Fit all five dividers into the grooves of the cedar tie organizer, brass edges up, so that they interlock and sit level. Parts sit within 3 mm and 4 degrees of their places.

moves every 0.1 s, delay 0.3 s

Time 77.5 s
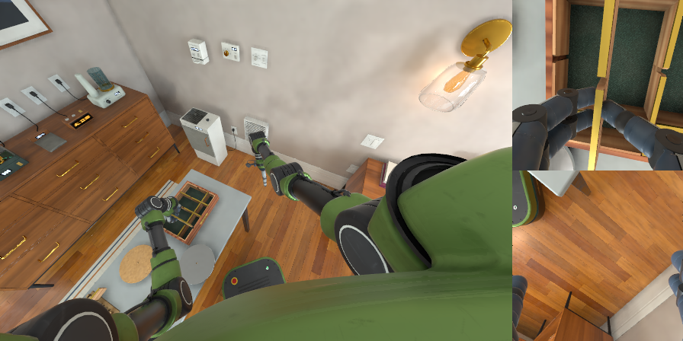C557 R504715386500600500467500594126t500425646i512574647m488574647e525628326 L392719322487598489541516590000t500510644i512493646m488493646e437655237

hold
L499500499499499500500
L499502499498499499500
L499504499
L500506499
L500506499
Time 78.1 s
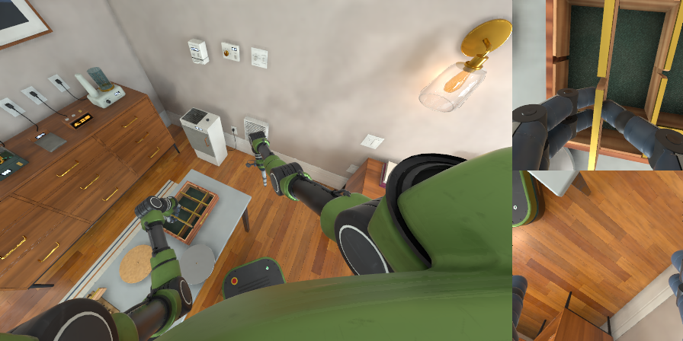C557 R504715386500600500467500594126t500425646i512574647m488574647e525628326 L391720322487598488540516590000t500510644i512493646m488493646e436655238

L500506499
L501506499
L501506499
L501506500
L500505500
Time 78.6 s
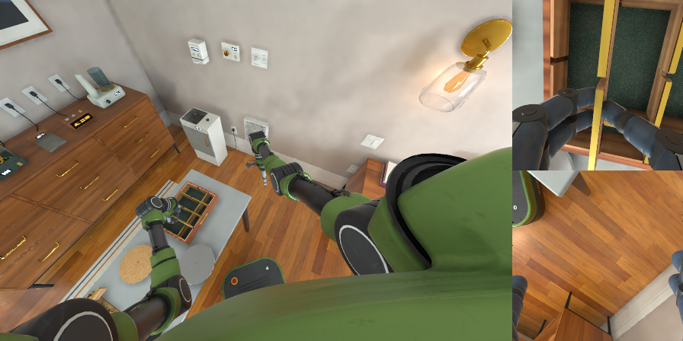C557 R504715386500600500467500594126t500425646i512574647m488574647e525628326 L391723321488598487540517590000t500510644i512493646m488493646e436655239

L501505499
L501504498499500499500
L501503498499500498500
L500502499498500497500
L499503500498500496500
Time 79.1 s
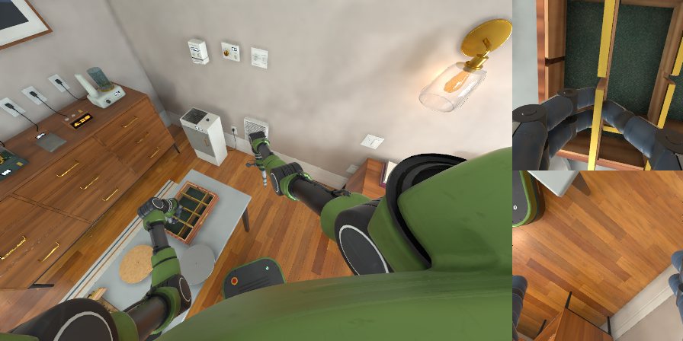C557 R504715386500600500467500594126t500425646i512574647m488574647e525628326 L391725321488598487540517590000t500510644i512493646m488493646e436654239

L499504500498500496500
L499505500
L499505500
L499505500
L500505500
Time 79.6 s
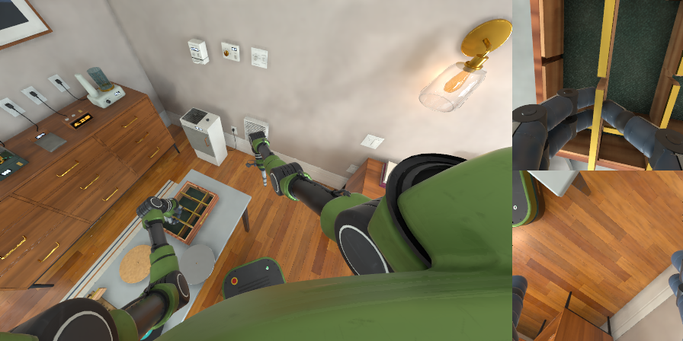C557 R504715386500600500467500594126t500425646i512574647m488574647e525628326 L391727321493598484541517589000t500510644i512493646m488493646e433654242

L500506499t500481491i500518491m500518490
L500506499
L500506499
L500506499
L501506499
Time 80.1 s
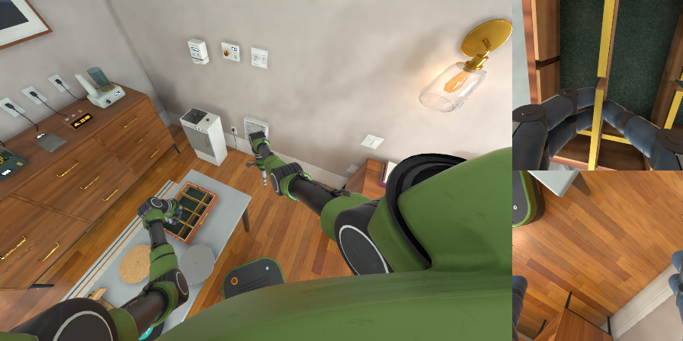C557 R504715386500600500467500594126t500425646i512574647m488574647e525628326 L391729322493598484541517589000t500510644i512493646m488493646e433654243

L501506499
L501506500
L500506499
L500506500
L500506499
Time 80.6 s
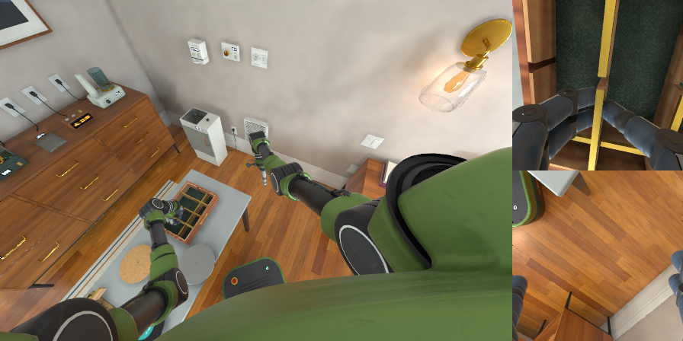C557 R504715386500600500467500594126t500425646i512574647m488574647e525628326 L391733322493598484541517589000t500510644i512493646m488493646e433654243

L500506499
L500505499
L500504499
hold
hold
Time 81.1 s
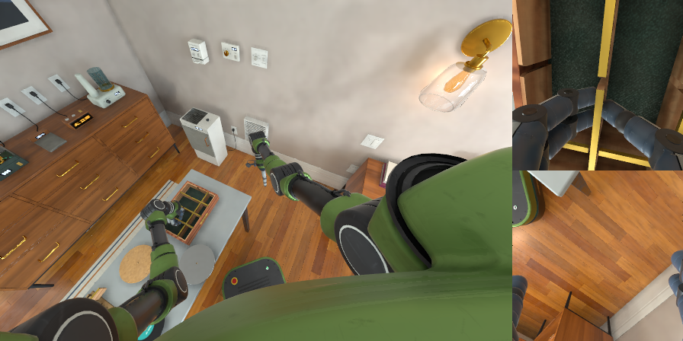C557 R504715386500600500467500594126t500425646i512574647m488574647e525628326 L391736322493598484541517589000t500510644i512493646m488493646e432653244

hold
L500500499t500490496i500509496m500509496
Lt500501500i500501500m500501500
L500499499t500502500i500499500m500499500
L500496499t500503500i500498500m500498500
L500484498i500497500m500497500
L498470496500499500500
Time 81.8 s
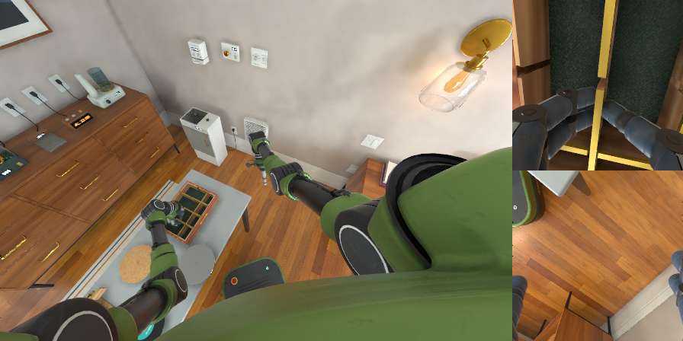C557 R504715386500600500467500594126t500425646i512574647m488574647e525628327 L391736322493598484541517589003t500512645i512492646m488492647e432653245

L491458489500494500500i500497500m500497500
L482453478500488500500i500497500m500497500
L469460465500481500500t500501501i500497500m500497500
L459470455500476500500
L453484449499472500500t500501501
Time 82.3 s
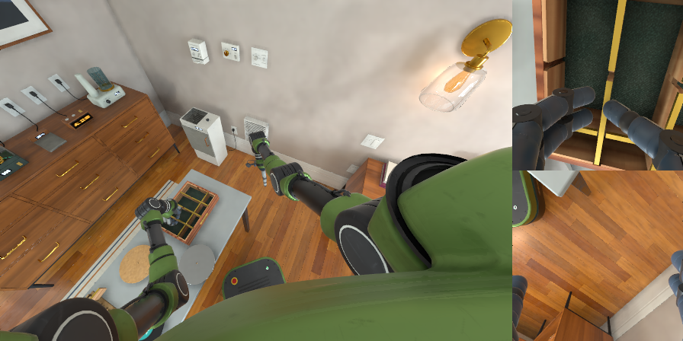C557 R504715386500600500467500594126t500425646i512574647m488574647e525628326 L388724319494599484536517592009t500514644i512488646m488488646e434654240

L451492446499471500500
L451498446499470500500
L451499446499470500500
L451500446499470501500
L450500445499470501500
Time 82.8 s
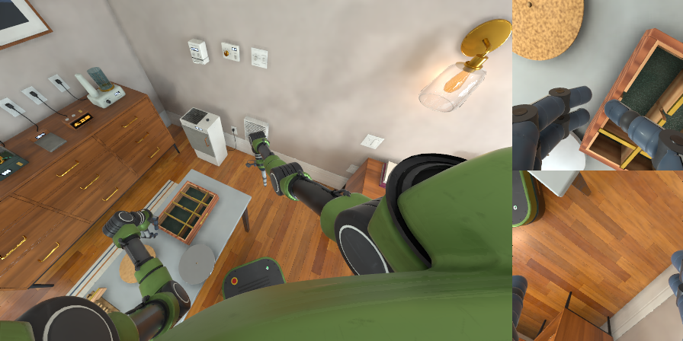C557 R504715386500600500467500594126t500425646i512574647m488574647e525628327 L371716300500599483502517599012t500515646i512486646m488486647e435655235

L450500445499470501500
L450500445499470501500
L450500445499470501500
L450500445499470501500
L451500445499470501500
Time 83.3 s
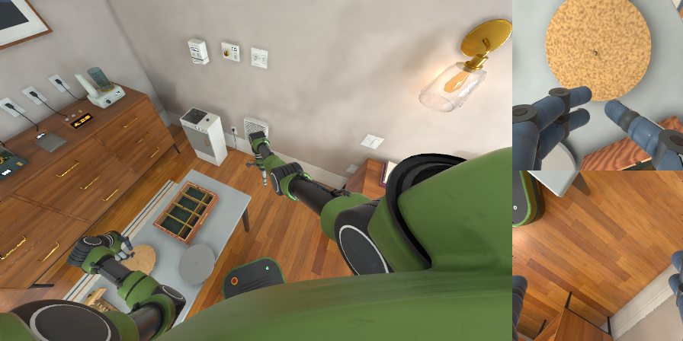C557 R504715386500600500467500594126t500425646i512574647m488574647e525628327 L348716275509598485455517588012t500515646i512486646m488486647e430655233

L452500446500471501500
L454502449500473501500
L458504453499475500500
L467508462499479500500
L476510472499484501500
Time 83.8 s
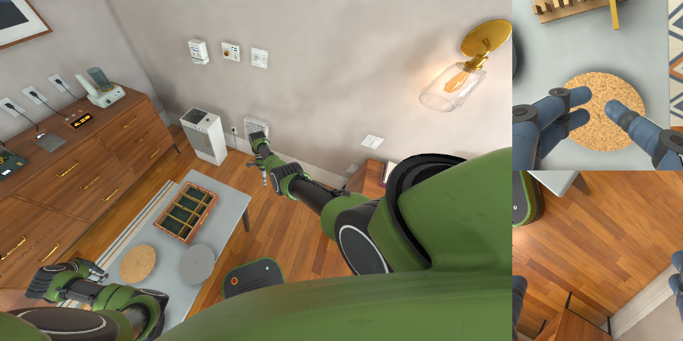C557 R504715386500600500467500594126t500425646i512574647m488574647e525628327 L327716252514598490422517560012t500515646i512486646m488486647e418652232

L487508483
hold
hold
hold
L501499500500500500500
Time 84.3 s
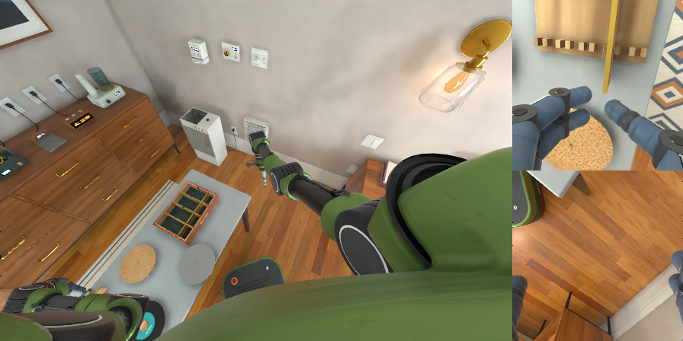C557 R505715386500600500467500594126t500425646i512574647m488574647e526628327 L317720240516598493411518542012t500515646i512486646m488486647e410649230

hold
hold
hold
hold
L502498499
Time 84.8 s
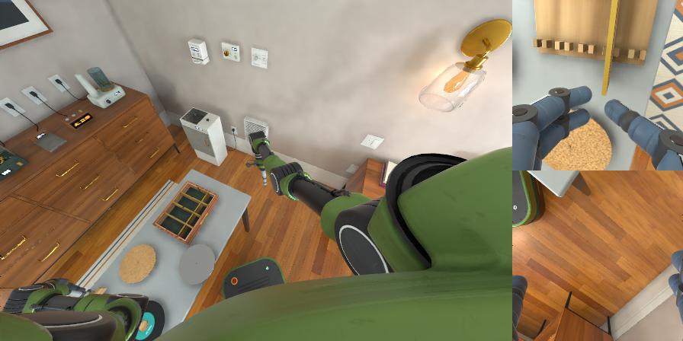C557 R505715386500600500467500594126t500425646i512574647m488574647e526628327 L317720240516598493411518541012t500515646i512486646m488486647e409649230

hold
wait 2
L498501492
L494504484
L489506474
L486508468
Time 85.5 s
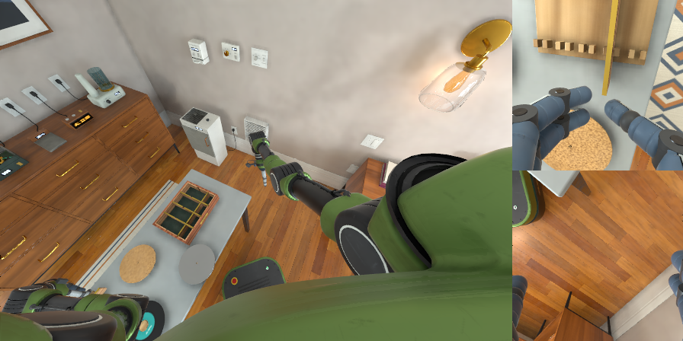C557 R505715386500600500467500594126t500425646i512574647m488574647e526628327 L317720240516598493411518541012t500515646i512486646m488486647e409649230

L484510462
L483512460
L484515462
L487518468
L492522479
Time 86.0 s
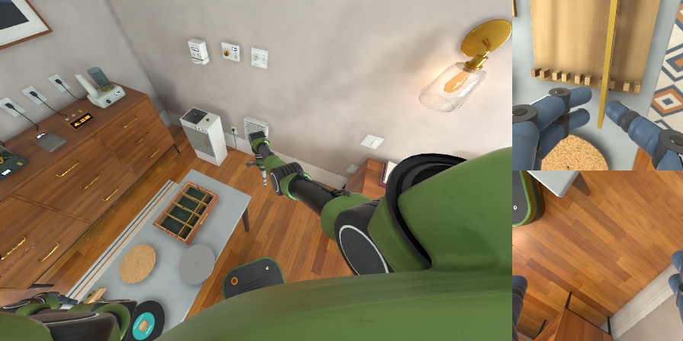C557 R505715386500600500467500594126t500425646i512574647m488574647e526628327 L311724226516598493411518541012t500515646i512486646m488486647e402646226

L497524490t500495500i500504500m500504500
L500522497i500505500m500505500
L501517499t500495500m500505500
L501510500t500495500i500505500m500505500
Lt500498500i500501500m500501500
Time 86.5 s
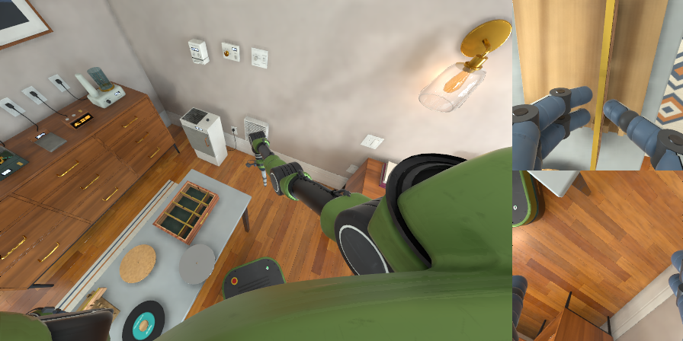C557 R505715387500600500467500594126t500425646i512574647m488574647e526628327 L307734218517598493411518541006t500512646i512489647m488489647e392640222

Lt500491496i500507497m500507497
L502500499t500483490i500514493m500514493
Lt500478487i500518491m500518491
hold
Li500518491m500518491
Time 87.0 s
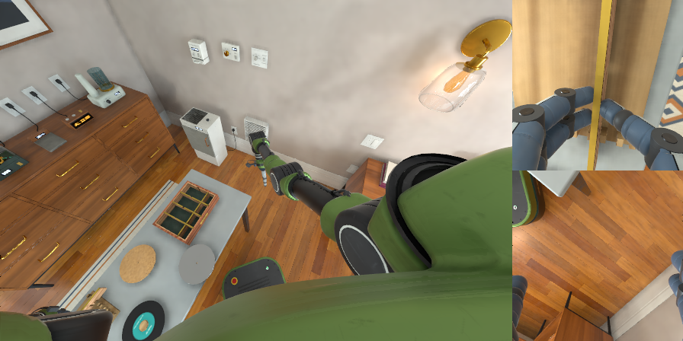C557 R505715386500600500467500594126t500425646i512574647m488574647e526628327 L307736218516598493411518541002t500509646i512490647m488490647e390639222

L501496500
L501485500
L502470500
L505455504500504500500
L512448512500510500500
L523455528500522500500
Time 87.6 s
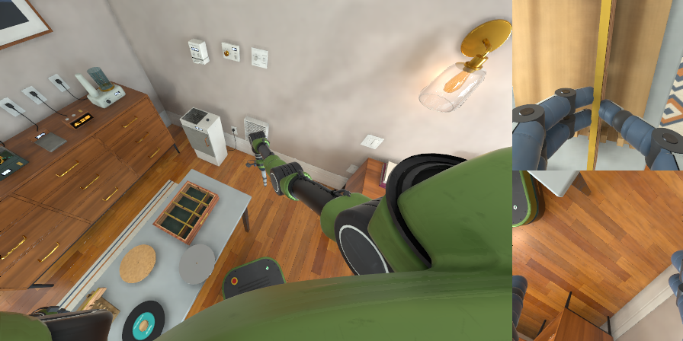C557 R505715386500600500467500594126t500425646i512574647m488574647e526628327 L307734218516598493411518542000t500508644i512491646m488491646e393641222

L534469544499533500500
L541484555499542500500
L544492559500545500500
L544497559501546500500
L545499559501546500500
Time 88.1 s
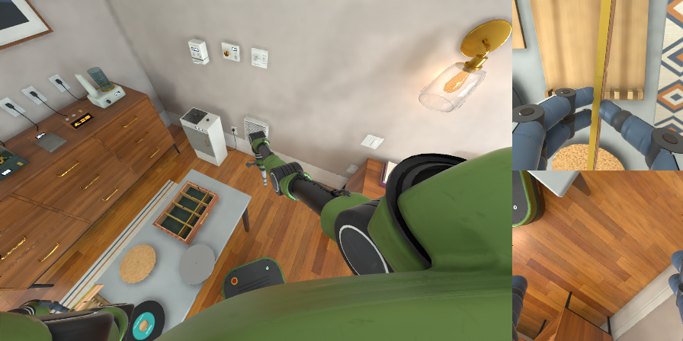C557 R505715387500600500467500594126t500425646i512574647m488574647e526628327 L313717226513599489421517559000t500508644i512491646m488491646e405647226

L545500559501547500500
L545500559500547500500
L545500559501547500500
L544500559501546500500
L545500559501546500500
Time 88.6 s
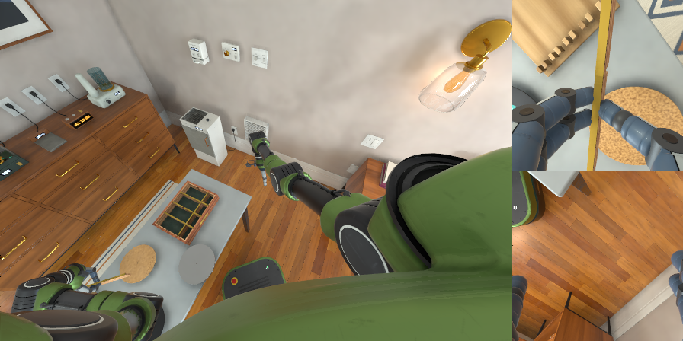C557 R504715386500600500467500594126t500425646i512574647m488574647e525628327 L332716254501598482483517597000t500508644i512491646m488491646e421653232

L544500559501546500500
L545500559501547499500
L545500558501547499500
L545500558501547499500
L544500558502546499500
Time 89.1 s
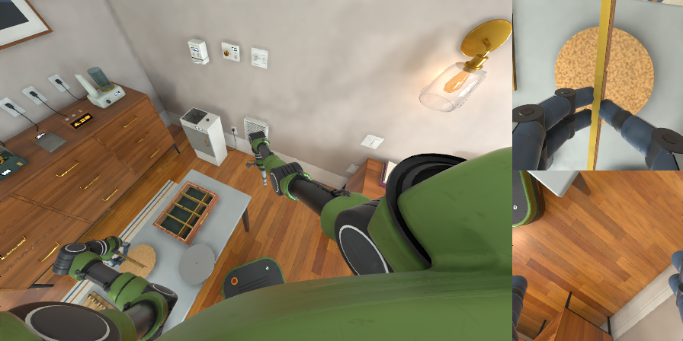C557 R504715386500600500467500594126t500425646i512574647m488574647e525628327 L351716279489598486548518586000t500508644i512491646m488491646e427654235

L544500559502546499500
L544500559502546499500t500480490m500518491
L544500558502546500500
L543501556502546501500
L541502553503543501500
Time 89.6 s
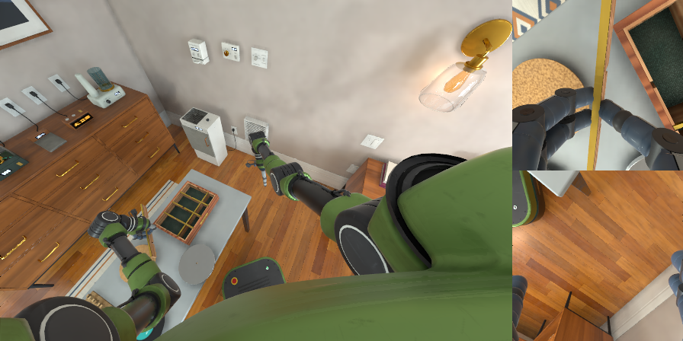C557 R504715386500600500467500594126t500425646i512574647m488574647e525628327 L367716302483598496589517542000t500508644i512491646m488491646e427653241

L537503548502539501500
L529506537500530499500
L521509527498522498500
L512507514498512497500
L505503506
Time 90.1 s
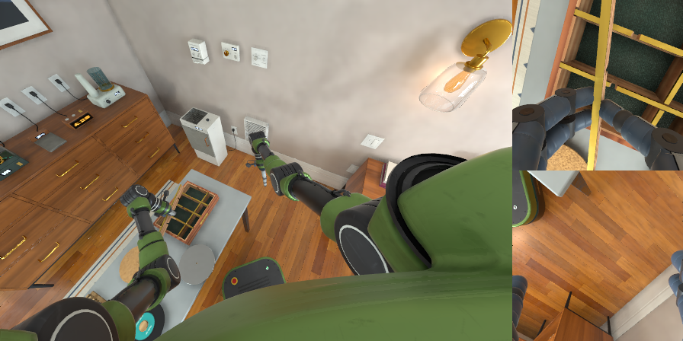C557 R504715386500600500467500594126t500425646i512574647m488574647e525628326 L386717329484598511594519473000t500508645i512491646m488491646e425649256

hold
hold
hold
hold
hold
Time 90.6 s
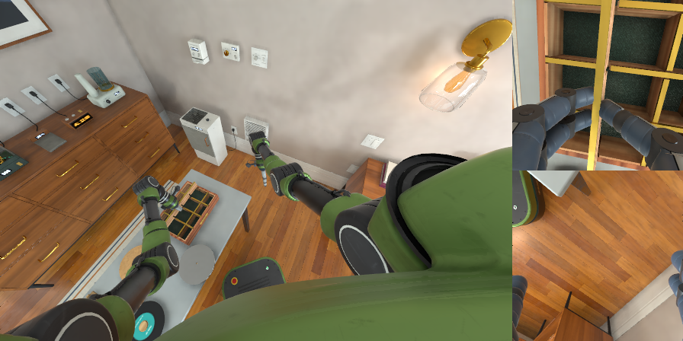C557 R504715386500600500467500594126t500425646i512574647m488574647e525628326 L390719334488599511590515459000t500508645i512491646m488491646e424647261

L500500499
hold
hold
L500499499
hold
hold
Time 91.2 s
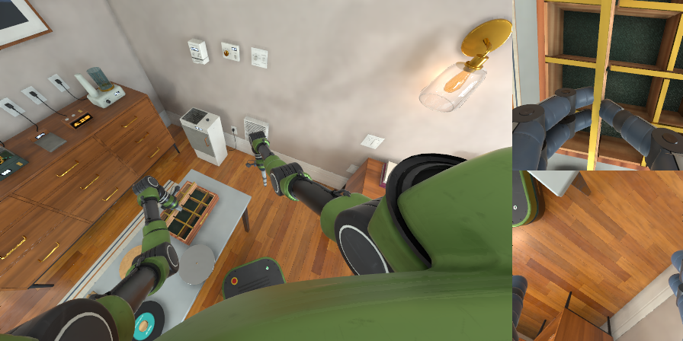C557 R504715386500600500467500594126t500425646i512574647m488574647e525628326 L390720334488599511590515459000t500508645i512491646m488491646e423647261

hold
L501500498501501500500
L501502497
L501504497
L500505498
L500506499
L500506499
L501506499
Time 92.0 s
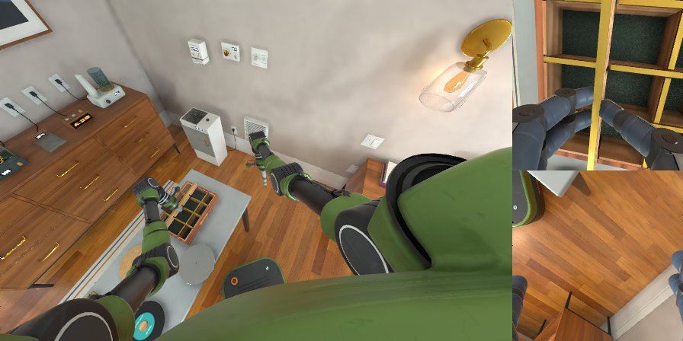C557 R504715386500600500467500594126t500425646i512574647m488574647e525628326 L390721333488599511590516458000t500508645i512491646m488491646e423647261

L501506499
L501505499
L500505499
L500504498t500481490i500519491
L500503498499500501500
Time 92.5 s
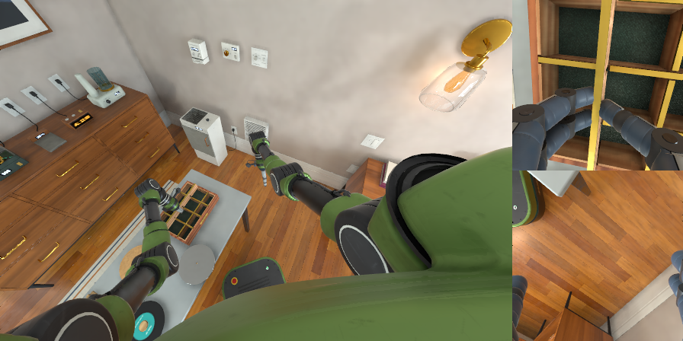C557 R504715386500600500467500594126t500425646i512574647m488574647e525628326 L390724333488599511590516458000t500508645i512491646m488491646e423647261

L500502499498500501500
L501502499497500501500
L501503499497500501500
L501504500
L501504500499500501500
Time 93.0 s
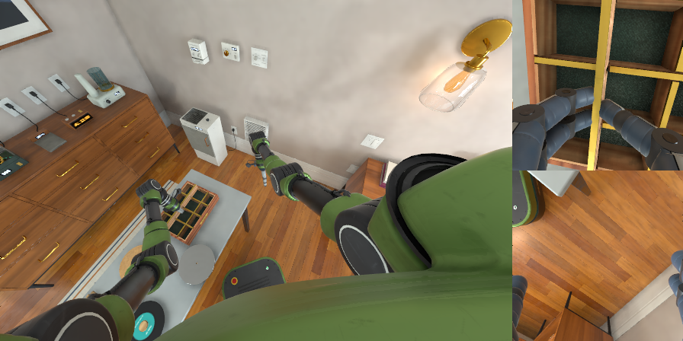C557 R504715386500600500467500594126t500425646i512574647m488574647e525628326 L389726333487599510589516458000t500508645i512491646m488491646e423646262

L501505500
L501505499
L501505500
L501506500
L500506500
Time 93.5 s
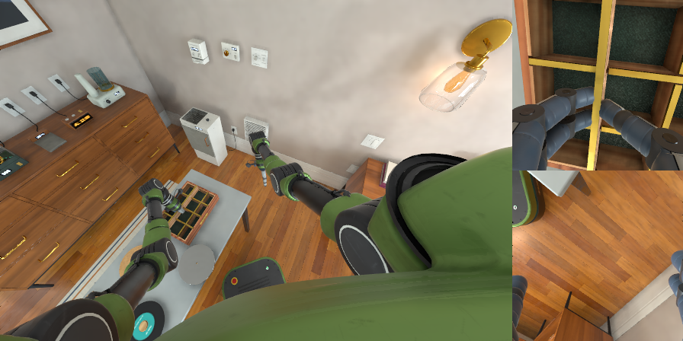C557 R504715386500600500467500594126t500425646i512574647m488574647e525628326 L390728334486599507589516458000t500508645i512491646m488491646e422645264

L500506499
L500506499
L501506499
L501506499
L501505499
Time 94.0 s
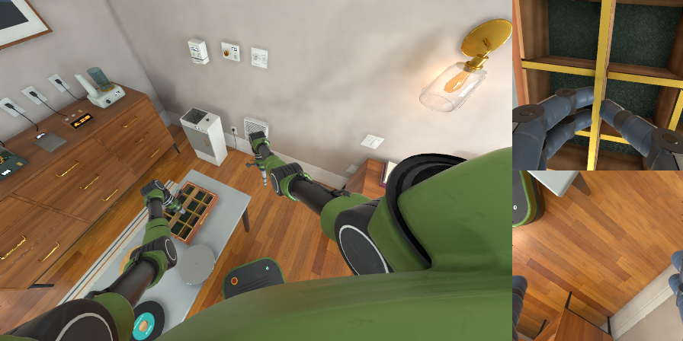C557 R504715386500600500467500594126t500425646i512574647m488574647e525628326 L390731334486599507589516458000t500508645i512491646m488491646e422645265

L500505499
L500505499
L500506499
L501506499
L500505499
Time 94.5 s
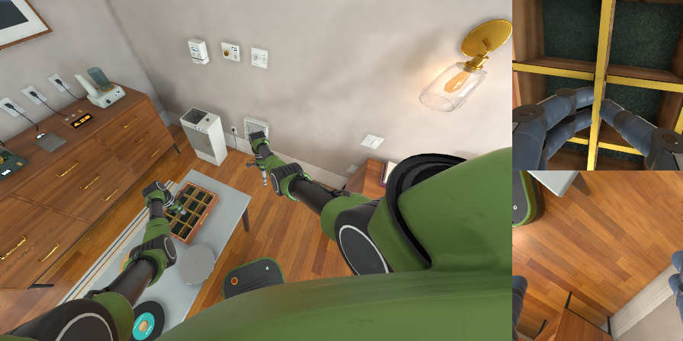C557 R504715386500600500467500594126t500425646i512574647m488574647e525628326 L390734334486599508589516458000t500508645i512491646m488491646e421644266

hold
hold
hold
hold
Lt500490496i500510496m500509496
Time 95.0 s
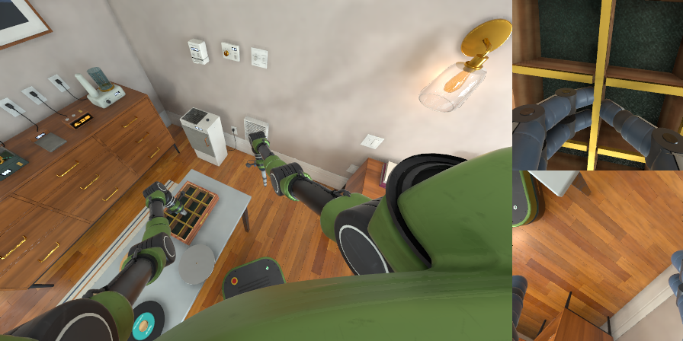C557 R504715386500600500467500594126t500425646i512574647m488574647e525628326 L389736334486599508589516458000t500508645i512491646m488491646e420643268

L500500499t500499500i500501500m500501500
L501499499t500501500i500499500m500499500
L501497499t500502500i500497500m500497500
L501485499t500503500i500496500m500496500
L502470501t500499500i500501500m500501500
L506455510t500507500i500493500m500493500
L511448521t500511500i500490500m500490500
L519450535t500511500i500490500m500490500
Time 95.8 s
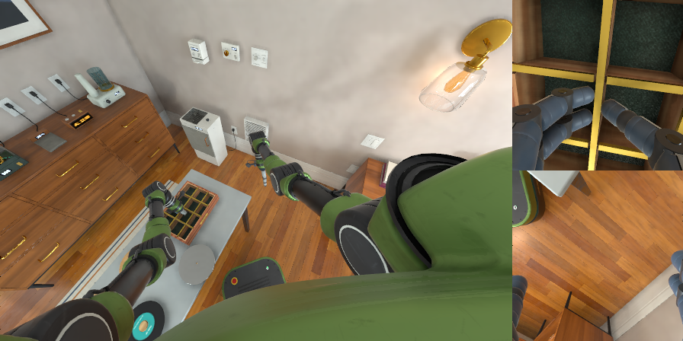C557 R505715386500600500467500594126t500425646i512574647m488574647e526628326 L390732334486599508589516458007t500512645i512488647m488488646e422645265

L524457547
L527466552t500503500i500497500m500497500
L525472551
L522478543
L517483533
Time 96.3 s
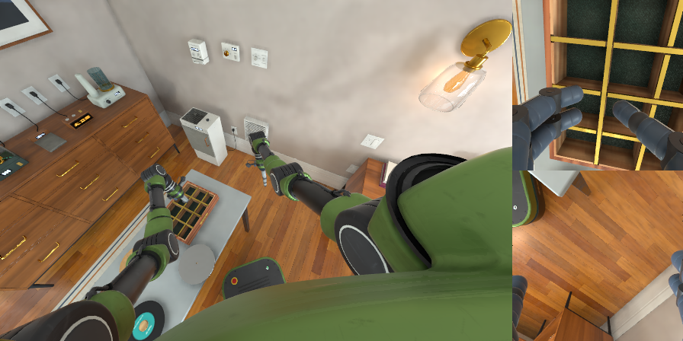C557 R504715386500600500467500594126t500425646i512574647m488574647e525628326 L396713347486599508589516458028t500523646i512478647m488478646e423643270

L511489519
hold
hold
hold
hold
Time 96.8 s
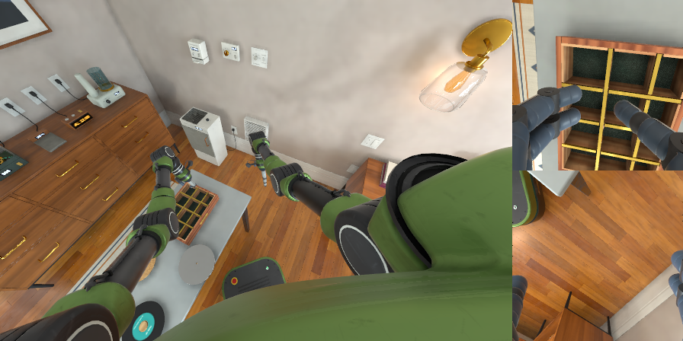C557 R504715386500600500467500594126t500425646i512574647m488574647e525628325 L404706363486599507589516458030t500524646i512477647m488477646e423633285

hold
hold
hold
hold
hold
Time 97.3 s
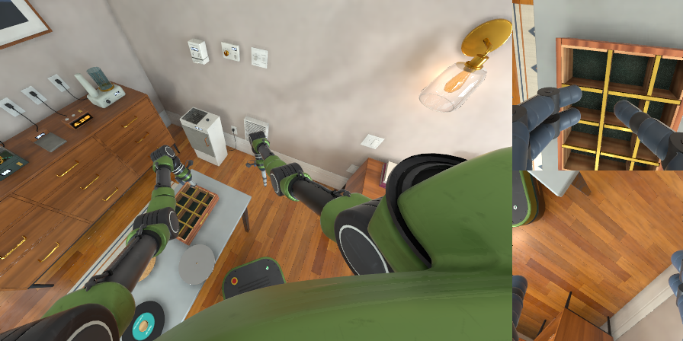C557 R504715386500600500467500594126t500425646i512574647m488574647e525628326 L404706363486599508589516458030t500524646i512477647m488477646e423633285

hold
hold
hold
hold
hold
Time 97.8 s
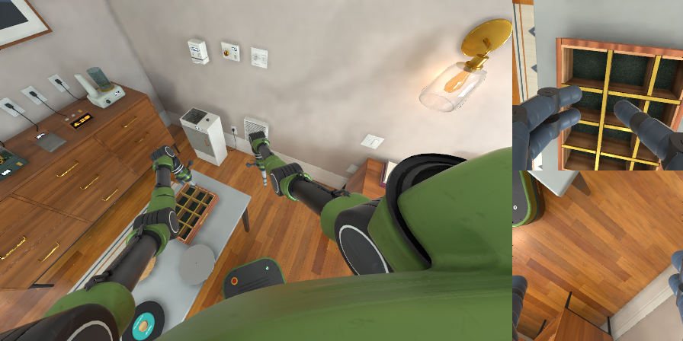C557 R504715386500600500467500594126t500425646i512574647m488574647e525628326 L404706363486599508589516458030t500524646i512477647m488477646e423633285

done
